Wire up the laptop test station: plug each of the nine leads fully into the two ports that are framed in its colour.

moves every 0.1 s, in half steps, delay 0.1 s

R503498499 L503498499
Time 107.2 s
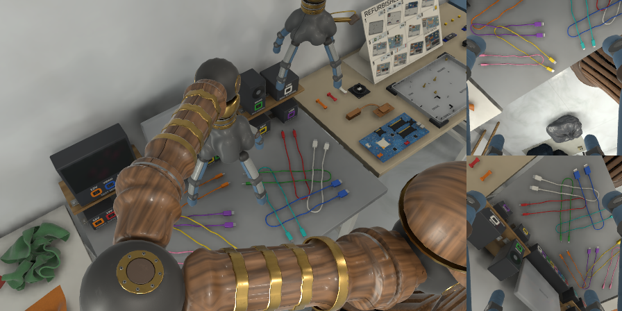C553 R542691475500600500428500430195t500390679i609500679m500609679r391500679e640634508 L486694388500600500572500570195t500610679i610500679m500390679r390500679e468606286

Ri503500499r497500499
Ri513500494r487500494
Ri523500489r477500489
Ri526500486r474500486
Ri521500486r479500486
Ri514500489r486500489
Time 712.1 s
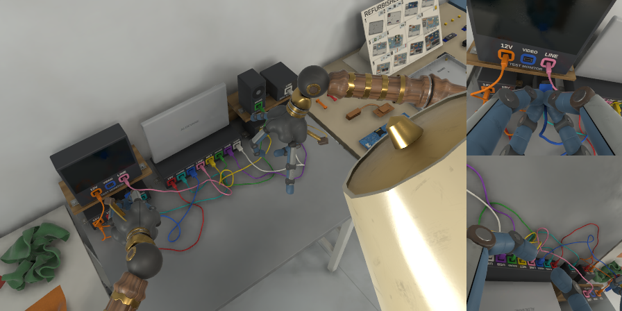C553 R516743436464593488412462471033t500474663i644500660m500526663r354500657e643681418 L412748400462546580528423558003t500509677i511499678m500487680r484502680e406726243

R565506536514498458500 L455522526485494528500i491501495m500511494r511498494e472450562
R560506533513500462500 L464522527491496516500i490501495m500512493r512498493e491480544
R554504531510500467500 L472520523i491501495r511498494
R545504522507500479500 L484512515i490501494r512498493
R534504517505500489500 L491502509t500497498i492501495m500511494r511498494
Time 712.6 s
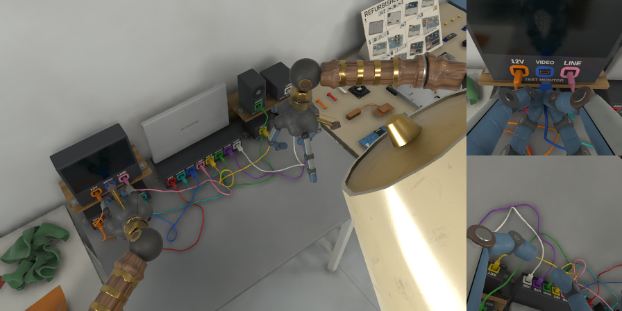C553 R534746446496600499405496468033t500474663i644500660m500526663r354500657e638664421 L401754407451547574538435566003t500509677i511499678m500487680r484502680e400716256

R520502509502500495500 Lt500497499i492501496m500510495r510498495
L499498502
Lt500497498m500510494
Lt500497498
R501498498 Lt500498499i494501497m500508496r508498496
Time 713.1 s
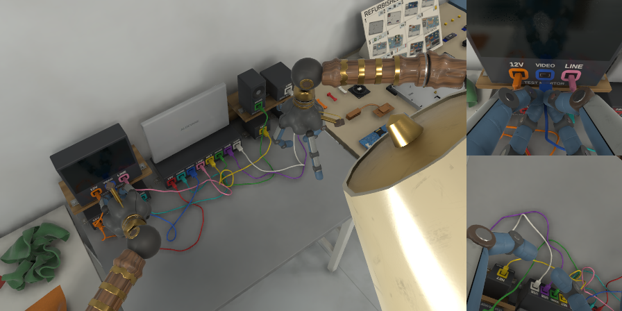C553 R538746448500600500405500468033t500474663i644500660m500526663r354500657e638662421 L400754408451547574538435566003t500510677i511499678m500487679r484502680e400716258

hold
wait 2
R499498497 Lt500498499i495501497m500506496r507498496
L499498497i495501498r506498497
R499500497
hold
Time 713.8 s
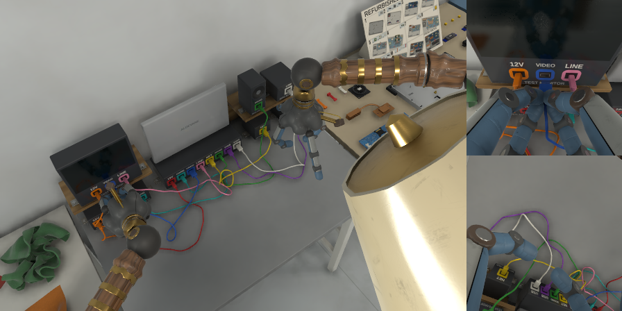C553 R538746448500600500405500468033t500474663i644500660m500526663r354500657e638662421 L400754408451547574538435566003t500510678i511499679m501487679r484502680e400716258

Lt500499499
hold
L498498499498502499500
L493498506496504500500
L491496509495504502500t500497499i493500496m499508496r508498496
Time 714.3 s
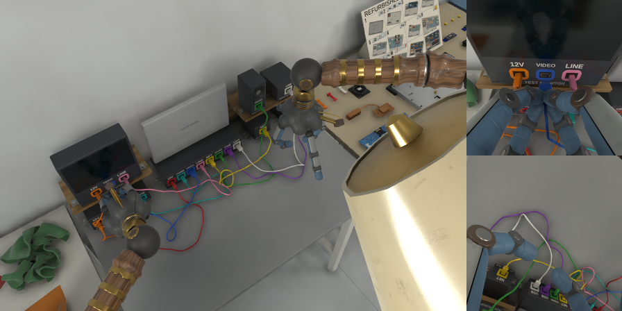C553 R537747448500600500405500468033t500474663i644500660m500526663r354500657e638662421 L400754408452547574538436566004t500511678i512500679m501487679r485502679e399715258

L494496508
L496496505
L498498504
L499500502t500498499i495501497m500507497r507498497
L497500501m500506497r506498497
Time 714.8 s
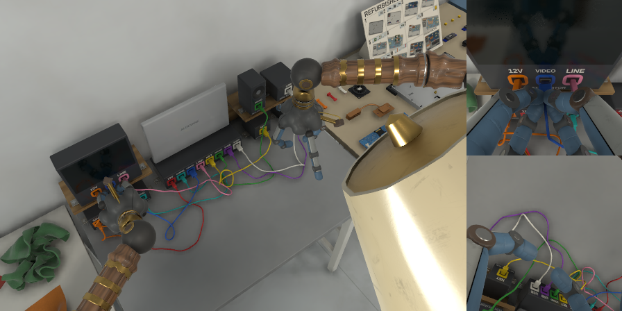C553 R537747448500600500405500468033t500474663i644500660m500526663r354500657e638662421 L398754411453549573540437567004t500510678i511499679m500487679r485502680e398712260

L497502501
L497502503t500499499i496500498r505498497
Lm500505498
L497498503t500499500
L496498505t500497499i493501497m500508496r508498496
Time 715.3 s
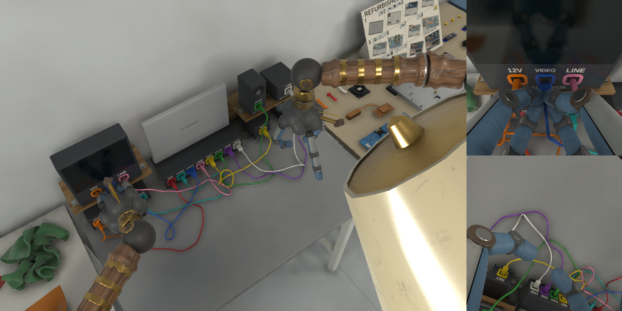C553 R538746448500600500405500468033t500474663i644500660m500526663r354500657e638662421 L398754411453549573540438567004t500511678i512499679m500487679r484502680e398712260

L496498505t500496498i491501495m500510494r510498495
Li492501496m500509495r509499496
L494498504t500498499i494501497m500508496r507499497
Li495501498m500507497r506499497
hold
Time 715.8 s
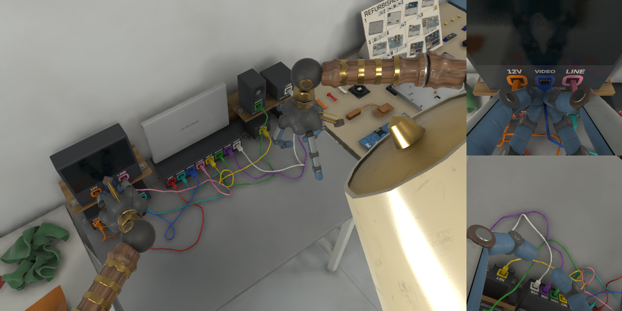C553 R538746448500600500405500468033t500474663i644500660m500526663r354500657e638662421 L398754411453549573540438567004t500510678i511499679m500487680r484501679e398712261

Lt500499499i496501497m500506497
L497498503t500499500i497501498m500505498r505499498
L498498499r504499498
L500498496t500498499i495501498m500507497r507498497
L502498495r506498497
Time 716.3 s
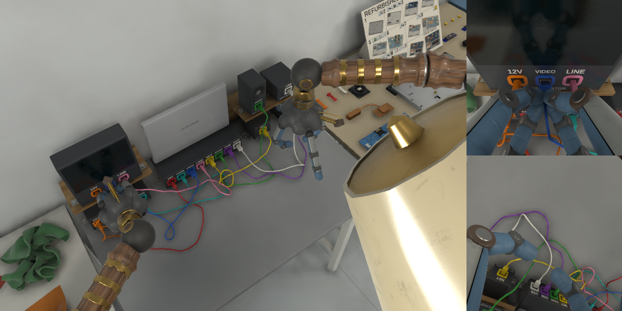C553 R537747448500600500405500468033t500474663i644500660m500526663r354500657e638662421 L398754411453549573540438567004t500511679i512499679m500487680r484502680e398712261

L502496495t500499499i496501498m500506497
Lm500505498r505498498
L501496498t500499500i497500498r504498498
Lm500504498
L499498502t500499500
